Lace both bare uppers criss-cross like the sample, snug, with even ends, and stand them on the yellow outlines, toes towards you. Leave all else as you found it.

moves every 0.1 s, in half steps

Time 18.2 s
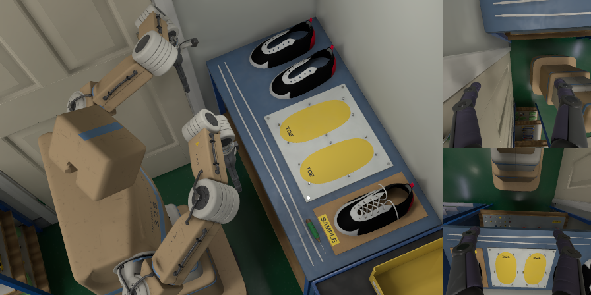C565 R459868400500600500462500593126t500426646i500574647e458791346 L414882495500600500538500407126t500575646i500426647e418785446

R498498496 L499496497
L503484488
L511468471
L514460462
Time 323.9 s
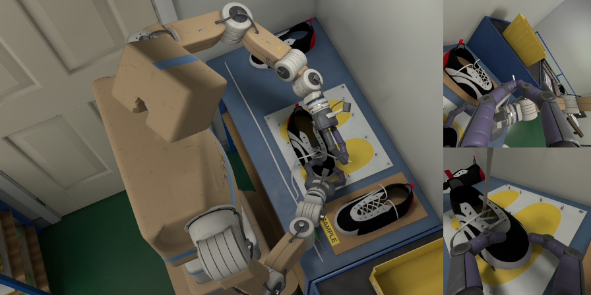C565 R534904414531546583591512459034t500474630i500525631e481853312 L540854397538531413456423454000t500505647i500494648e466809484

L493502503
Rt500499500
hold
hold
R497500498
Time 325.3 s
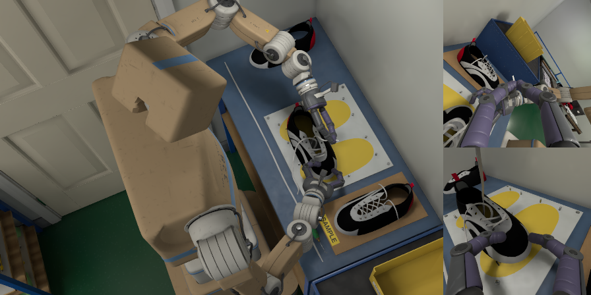C565 R532902412531546583591511459034t500474630i500525631e479853309 L533852413538530413456423454000t500505647i500494648e457806497

Re466506529
Re465506535 L499498497
R498498499e463504538
R483490494485498502500t500505500i500495500e460504527 L490496520501500503500
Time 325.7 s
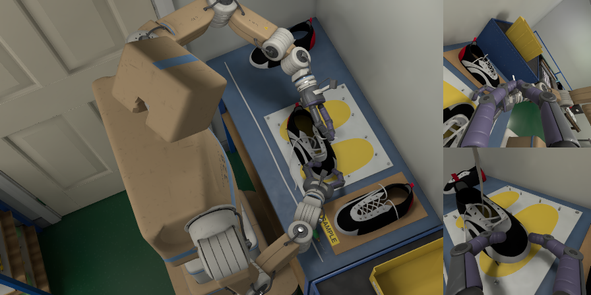C565 R532902412531546583591511459034t500474630i500525631e471854315 L532852415537530412456423455000t500505647i500494648e456805497

R453474481456496506500 L476494555501500505500
R430468469436492508500t500500499i500499500 L465492584503498511500
R420476465428488510500t500501499i500496498 L463492592502496515500
R419496464426482513500t500501500i500499500 L473494575502496515500
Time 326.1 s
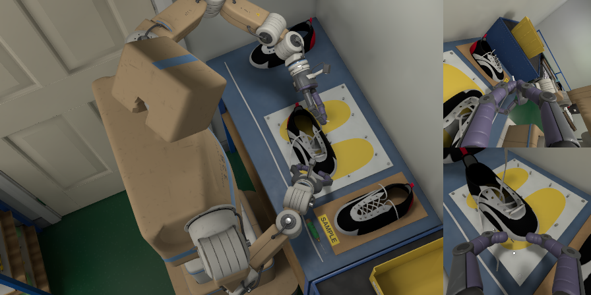C565 R520898406524575561592502462028t500477630i500521630e465855317 L526851430536534413462420453000t500505647i500494648e449801504

R421514464424478517500t500501500i500497499 L486498543503498511500
R429524466431478517500t500502499i500494498 L495498516
R444526473446480516500t500501500i500500501
R462520482465486511500i500502501
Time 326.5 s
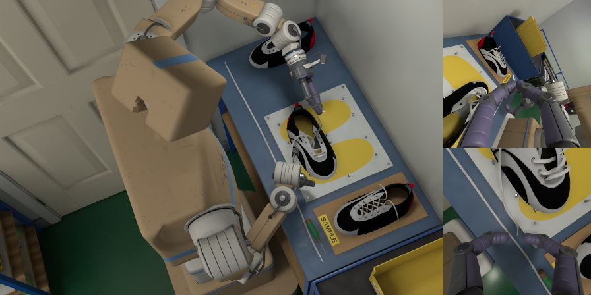C565 R506903399508597524597498476021t500480629i500517629e468854327 L525851436536536414466419452000t500505647i500494648e447799506

R482508491482494506500 L498496496
R493502496
hold
hold
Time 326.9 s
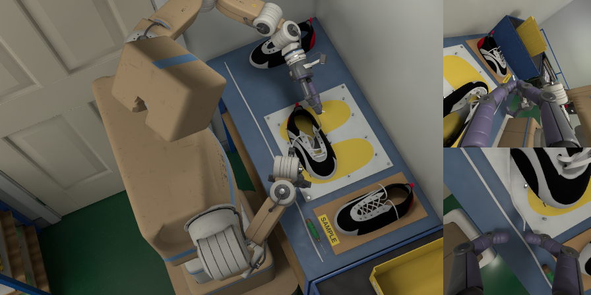C565 R503904398504599516598499479024t500480630i500520630e469853330 L525851436535537414466419452000t500505647i500494648e447799506

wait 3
R501498498
hold
R499498497
hold
hold
R499498497
hold
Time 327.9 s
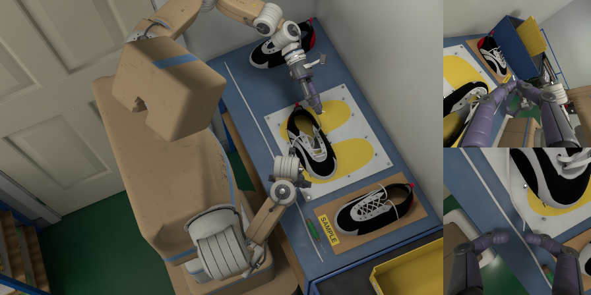C565 R503905398504599516598499479024t500480630i500520630e469853330 L525851436535537414466419452000t500505647i500494648e447799506

Re503496514
Rt500501500i500499500
R498500511503494502500i500498499
R497506531509484501500t500503499i500495498e522492521
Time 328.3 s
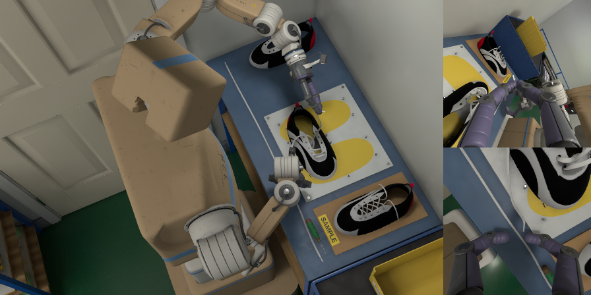C565 R503905399504598517598500480023t500480630i500519630e470853332 L525851436535537414466419452000t500505647i500494648e447799506

R498512553512476500500t500501500i500499500e538488526
R498516564514472499500t500503499i500496499e549486528
R498518557513478501500t500499500i500500501e546486524
R498520538509486501500t500502499i500496499 L499496495
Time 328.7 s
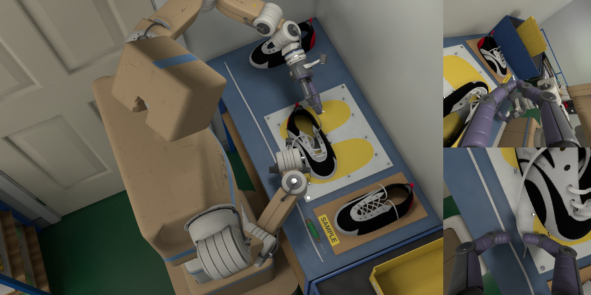C565 R503908411500597526600500497017t500483629i500516629e478850337 L525851436535537414466419452000t500505647i500494648e447799506

R497522520504492500500t500500501i500499500
R498524503t500503500i500496499
R500516496t500500501i500502501
R500506496
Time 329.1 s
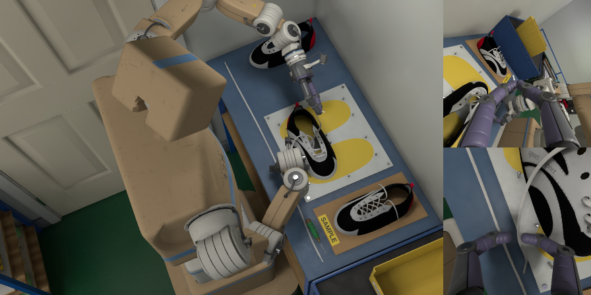C565 R503913414499596527600501500013t500484629i500514629e482849337 L525851436536537414466419452000t500505647i500494648e447798506

hold
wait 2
R499498497
R499500497
R499502497
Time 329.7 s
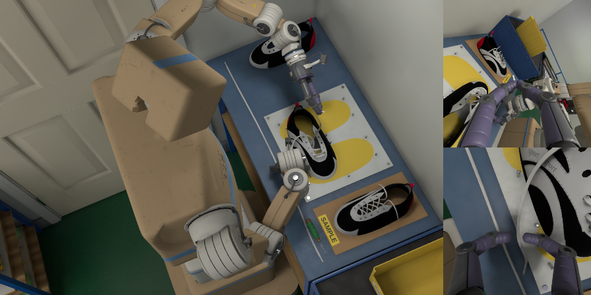C565 R503914414499596527600501500017t500483630i500516630e482849337 L525851436536537414466419452000t500505647i500494648e447798506

R499502497
R499502497
R499502497t500501500i500500501
Rt500505500i500496501
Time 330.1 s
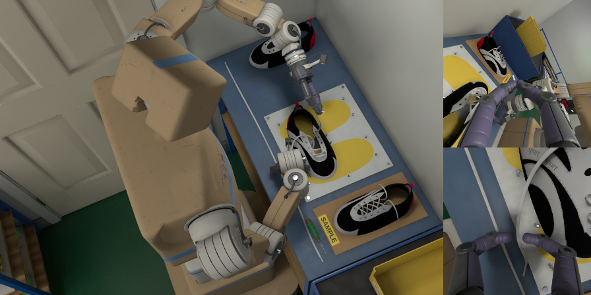C565 R503914414499596527600501500016t500483630i500516629e482849337 L525851436535537414466419452000t500505647i500494648e447798506

hold
Rt500504500i500496501
Rt500503500i500496501
Rt500503500i500496501
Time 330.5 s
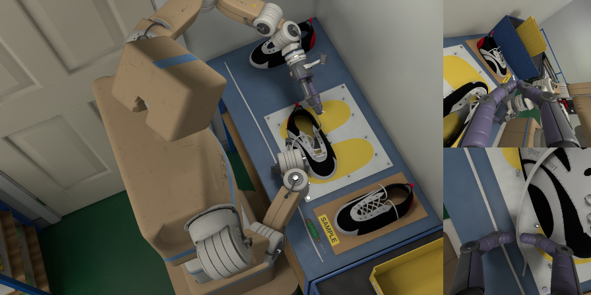C565 R503914414499596527600500500008t500488630i500512629e483849337 L525851436535537414466419452000t500505647i500494648e447798506

Rt500503500
Rt500504500i500496501
Rt500504500i500496501
Rt500504500
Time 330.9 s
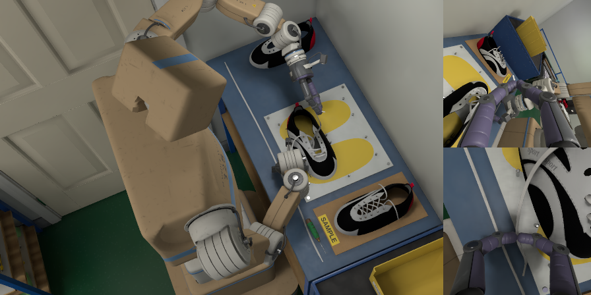C565 R503914414500596527600500500000t500493630i500507629e483849337 L525851436535537414466419452000t500505647i500494648e447798506

R498502496t500500499i500500501
Rt500502498i500497499
Rt500504497i500493497
R498500496t500505497i500492497
Ri500493497
hold
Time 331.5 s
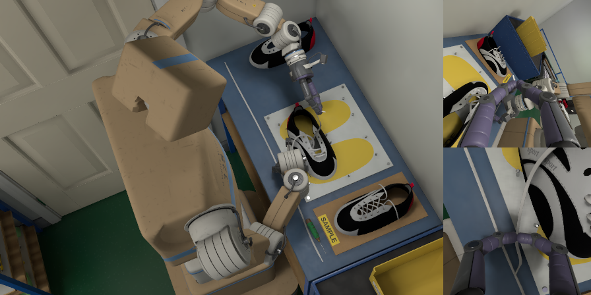C565 R503914414500596527600500500000t500493630i500506629e483849337 L525851436535537414466419452000t500505647i500494648e447798506

R497502498
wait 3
R497480498
R495460497503502499500
R510442495515516495500t500504497i500494497e485510474
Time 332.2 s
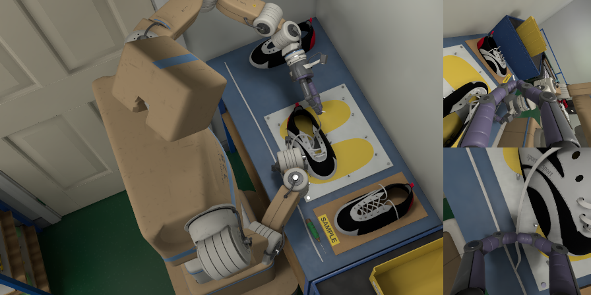C565 R503911414500596528600500500000t500493630i500506630e481850337 L525851436535536414466419452000t500505647i500494648e447798506

R528436489530532490500t500505497i500493497e493518439
R544430485547546489500i500493496
R550426484558556489500
R555420480566552496500
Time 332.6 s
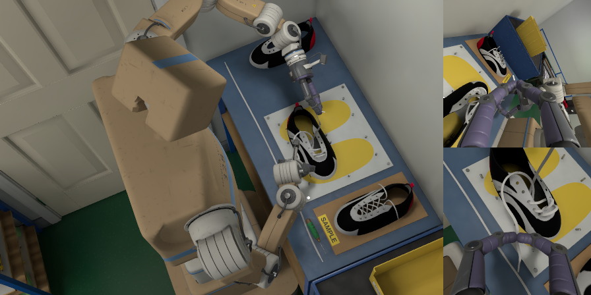C565 R511897413519584551595497470000t500493630i500506630e480853319 L525851436535537414466419452000t500505647i500494648e447799506

R560414478572546504500e489500399 L498498499
R569412479573540514500e480498425
R573414481575534520500e484494446
R581416486581526524500e495494462
